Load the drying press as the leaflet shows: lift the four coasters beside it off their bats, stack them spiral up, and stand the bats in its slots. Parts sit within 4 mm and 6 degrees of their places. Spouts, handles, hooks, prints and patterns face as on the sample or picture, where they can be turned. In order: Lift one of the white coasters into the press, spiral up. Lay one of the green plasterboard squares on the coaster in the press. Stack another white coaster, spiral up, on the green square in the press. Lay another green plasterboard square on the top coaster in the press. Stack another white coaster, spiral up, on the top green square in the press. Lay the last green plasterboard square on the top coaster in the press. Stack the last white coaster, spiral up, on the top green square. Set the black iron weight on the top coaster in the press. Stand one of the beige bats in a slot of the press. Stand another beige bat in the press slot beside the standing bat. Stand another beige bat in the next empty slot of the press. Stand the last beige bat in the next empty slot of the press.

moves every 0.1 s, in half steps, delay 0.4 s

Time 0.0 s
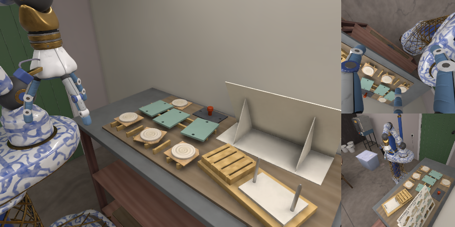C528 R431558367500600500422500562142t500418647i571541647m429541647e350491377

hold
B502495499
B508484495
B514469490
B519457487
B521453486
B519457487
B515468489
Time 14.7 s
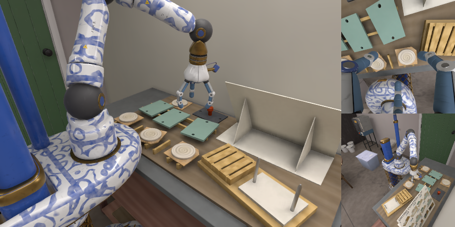C528 R513589435492600505497505400094t500444647i548527647m452527647e445492436

R456564475493534509500e516528534
R460564476493530507500
R464568478493528507500
R470568483493524505500
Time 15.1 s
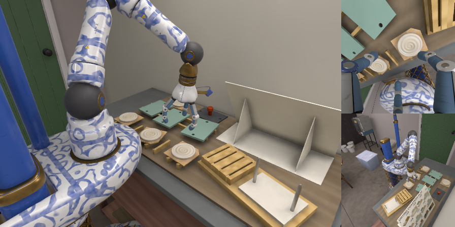C528 R501604428484599504464498407094t500444647i548527647m452527647e446495441

R479554488496518504500
R487534493498510502500
R494516495
hold
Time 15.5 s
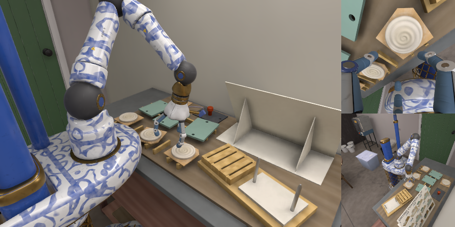C528 R492618423480598503445491417094t500444647i548527647m452527647e451501448

R500500500500500500500
hold
hold
R500508502
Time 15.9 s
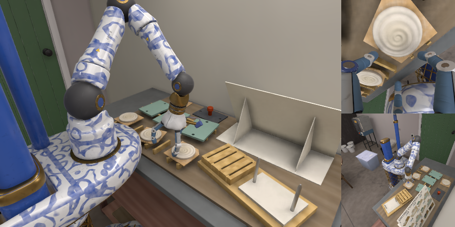C528 R490625422479598503439489421094t500444647i548527647m452527647e456506451

R500516502
R506518501
R514512498
R525506497
R533502495
R539500494
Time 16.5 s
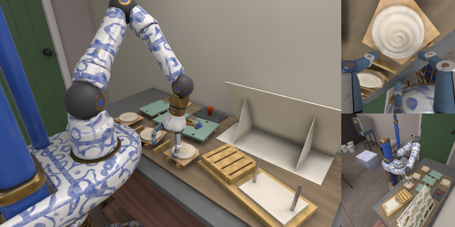C528 R490627422478598503439489421094t500444647i548527647m452527647e457507452

R543500495
R537500496
R527500495t500497500i503502500m497502500
R514500498t500491500i509506500m492505500
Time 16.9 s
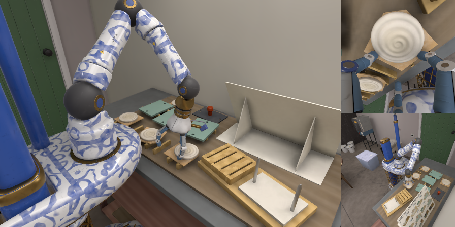C528 R495628421478598503439489421094t500444647i548527647m452527647e461510452

R508500499t500488499i512507499m489507499
Ri508505499
Rt500496500
hold
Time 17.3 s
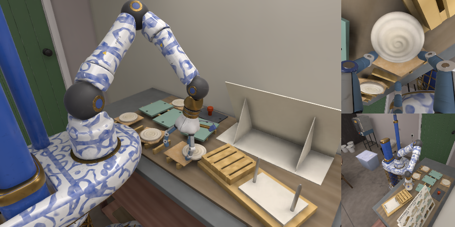C528 R502628420478598503439489421098t500443647i549528647m451528647e466512452

hold
hold
R508498499
R518500498498500500500
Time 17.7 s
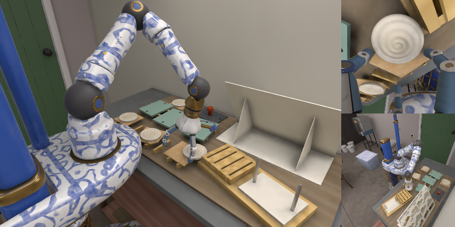C528 R503628420478598503439489421120t500432647i559534646m441534646e467513452

R520504498
R514508498t500504500i497498501m504498501
R508506499t500509500i492495501m508495501
R504504498t500512499i489494500m511493500
Rt500509500i491495500
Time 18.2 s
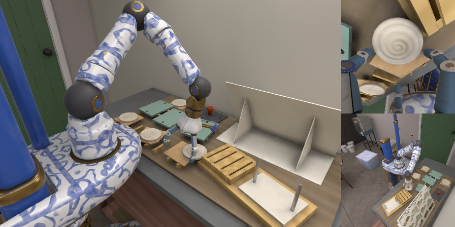C528 R505628420479598502439488421120t500432647i559534646m441534646e468513452

R502500500t500494500i503501500m504498500
Rt500497500i498496500
R502500498t500502501i493493501m505497501
R502500498t500507500i490493500m507496500
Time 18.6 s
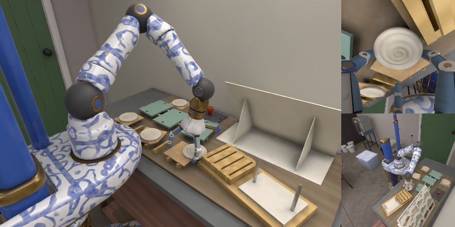C528 R507629420479598502439488421106t500439647i553532647m448530647e470515452

Rt500509500i491494500m508496499
Rt500509500i492493500m506497499
Rm503498500
R500498500i494491500
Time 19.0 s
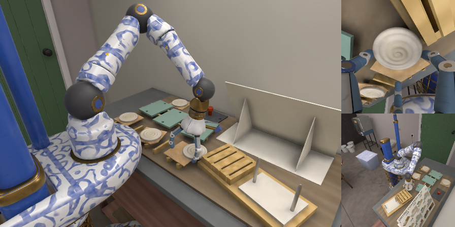C528 R507629420479598502439488421103t500436647i552531647m453527647e470515452

R500486500
R500474500
R500464500500498502500t500505500i496492500m498501500e484486498
R502460496t500504500i498493500m496502500e484486498
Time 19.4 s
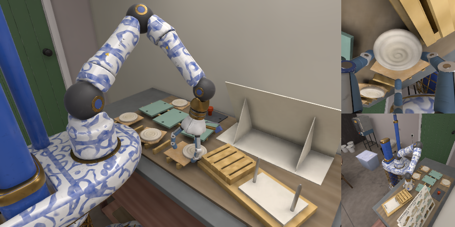C528 R507629420479598502439488421095t500438646i549532647m460523646e470515452

R511466489i498494500m496503500
R523470476t500504500i498495500m497502500
R541462458t500506501i495493500m501500500
R555450441t500507501i492492500m503498500
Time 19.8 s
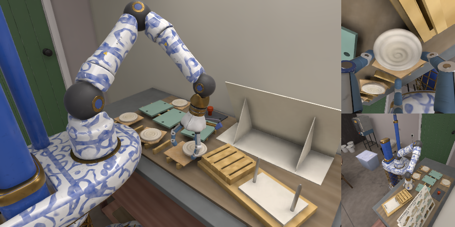C528 R507625420478598502440488421095t500438646i550532647m461523647e468513451

R566446431500500502500t500508501
R570446427i492492500m503498500
R572450425500500502500i493491500
R573452423502500502500t500507500m501500500
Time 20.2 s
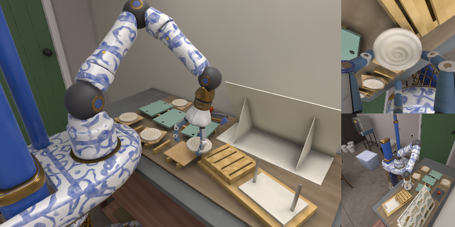C528 R512617415478597502440488421099t500437646i551531647m457525647e469511448

R573458419t500506500i495492500m499501500e566524445
R575464420500500502500t500505500i496493500m497501500
R577474420500500502500t500504500i497494500m496502500
R577484418t500504500i497495500
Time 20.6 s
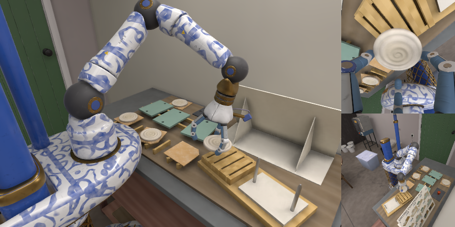C528 R526606400476597502440487421095t500438647i551531646m460523647e480511439

R573502419i496494500
R566518429502500500500t500507501i493493501m502499500
R554534445t500508501i492492501m503498500
R541546458
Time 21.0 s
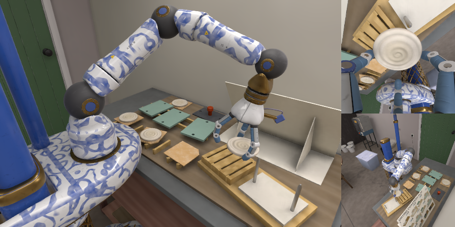C528 R542598383474596502441485421097t500437646i551531646m458524647e494518426

R525554476m502499500
R511560491i492491500
R504572498e513540507
R500578500e513540507
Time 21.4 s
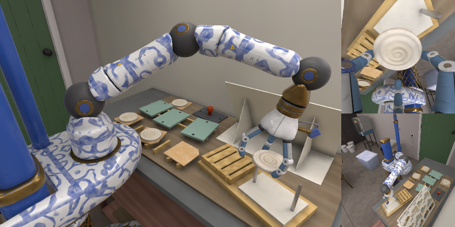C528 R556601368472596503441485421097t500438647i551531647m458524647e506528409

R500564500t500507500i494492500
R500542500t500506500i495492500m499501500
R500520502i496493500m498501500
Rt500505500
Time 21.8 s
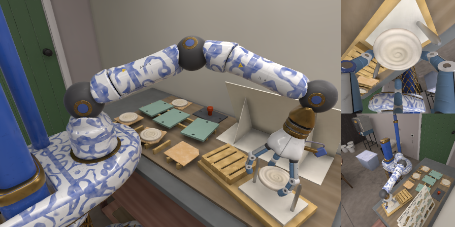C528 R559614364473596503441485421096t500438647i551531647m460523647e510537406

Rm498501500
Rt500506500i495493500m499500500
Rt500507501i493492500m501499500
R498502500t500508501m502499500
